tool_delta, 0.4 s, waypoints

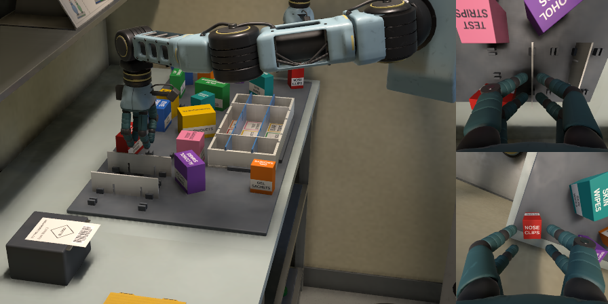R 198 696 2037, -1 100 0, -98 -1 -19, 44, tips 19 -30 131, 19 30 131, -19 31 131, -19 -31 131. L -191 715 1496, 0 100 0, -21 0 -98, 12, tips 19 14 131, 19 -14 131, -19 -14 131, -19 14 131. Base. Camera 810, 0 45 89, 100 0 0

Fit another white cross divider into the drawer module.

R500500500500500500501t500499500i500500500m500501500r500499499 L500500536500501499500t500500500i500500500m500500501r500500500 B500500500
